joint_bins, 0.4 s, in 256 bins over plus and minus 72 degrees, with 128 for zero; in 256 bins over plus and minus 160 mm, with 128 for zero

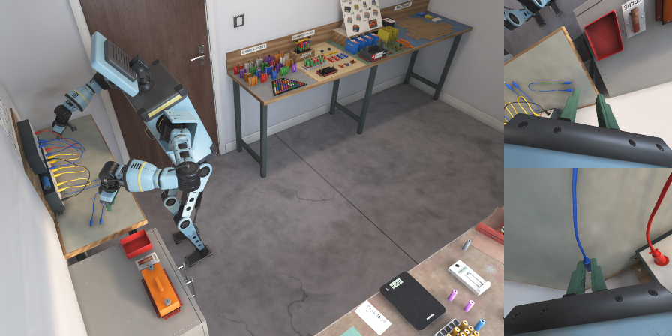R joints 79 69 -81 87 55 -59 65, 528 -547 47, 36 -27 -89, 59 81 -1, 11. L joints 127 81 -104 120 95 -78 1, 417 376 233, 20 -16 -97, 61 79 0, 30. Torso joints 474. Base. Camera 435 1616 1432, -37 -63 -68, -85 52 -2

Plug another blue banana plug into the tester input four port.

145 132 133 146 137 108 118 0 128 128 128 128 128 128 128 70 128 128 128 128
